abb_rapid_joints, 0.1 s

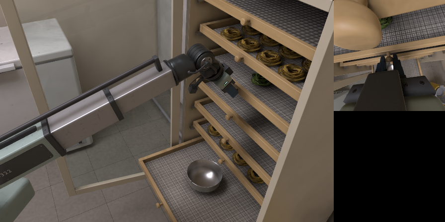R joints -44 106 164 163 1 -66 -1, 721 650 512, 45 46 -77, 71 -71 0, 22. Camera 779 -225 1111, -25 73 -63, 95 32 0
MoveAbsJ [-43.9,106.0,163.7,162.7,1.1,-66.0,-1.2], vmax, fine, tool0;
g_MoveTo 21.6;

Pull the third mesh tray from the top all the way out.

MoveAbsJ [-43.8,106.1,161.0,160.0,1.0,-66.1,-1.2], vmax, fine, tool0;
g_MoveTo 0.9;
